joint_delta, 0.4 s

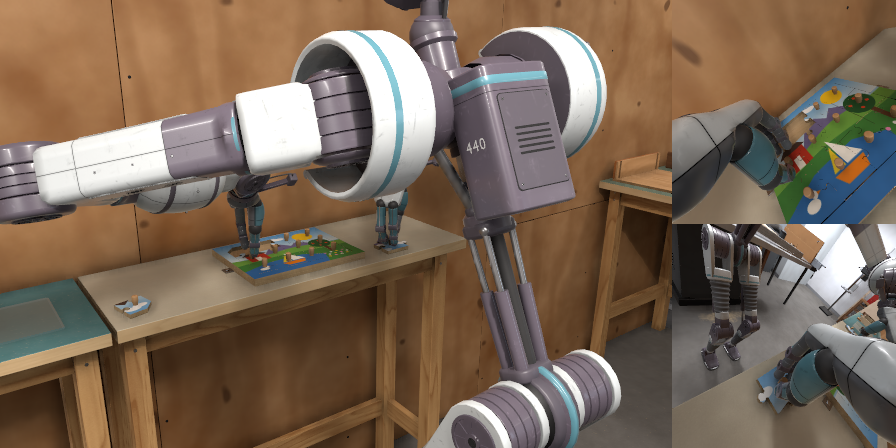R joints 119 63 -121 112 127 -59 -91, 512 -244 32, -1 3 -100, -50 86 3, 5, tips 22 43 154, 34 68 155, 9 69 155. L joints 95 54 -92 130 33 -66 73, 606 101 55, 5 -6 -100, -97 24 -6, 28, tips 21 -32 154, 34 -80 154, 9 -81 155. Torso joints 479. Base. Camera -664 704 552, 79 -53 -31, -56 -83 -1

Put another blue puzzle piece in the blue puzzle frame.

R501500500501500500501496t500506498i500496499m500496498 L547578488505617621313506t500502499i500495500m500497500 B500500500
